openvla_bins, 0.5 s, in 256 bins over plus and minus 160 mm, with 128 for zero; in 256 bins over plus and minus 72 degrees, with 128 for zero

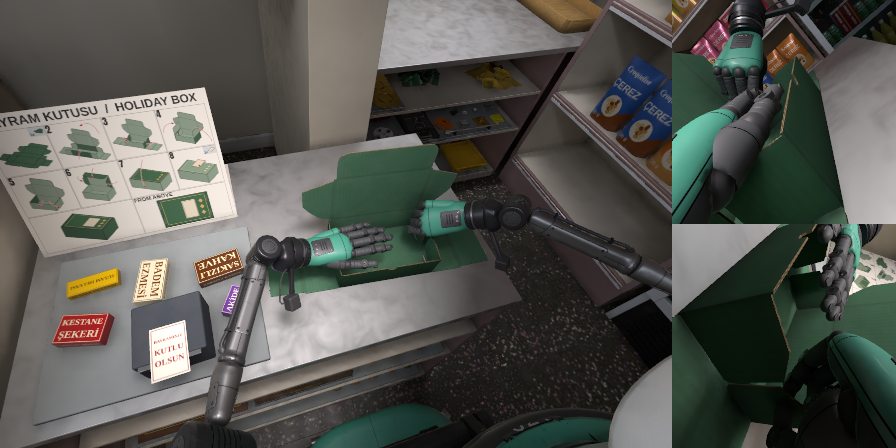R 196 1 814, -24 -3 97, -96 15 -23, 0, tips 18 37 106, 20 50 107, 6 45 63, -10 43 56, -22 42 51. L 35 93 774, 39 36 85, -87 45 20, 29, tips 54 -104 74, 27 -144 97, 4 -153 102, -18 -145 98, -40 -123 85. Base. Camera 696, 5 -58 -81

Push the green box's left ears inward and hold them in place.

128 129 128 128 128 128 0 128 128 128 128 128 128 128 128 128 128 128 128 128 128 128 128 127 128 126 128 128 77 128 128 127 128 128 128 128 128 128 128 128 128 128 128 128 128 128 128
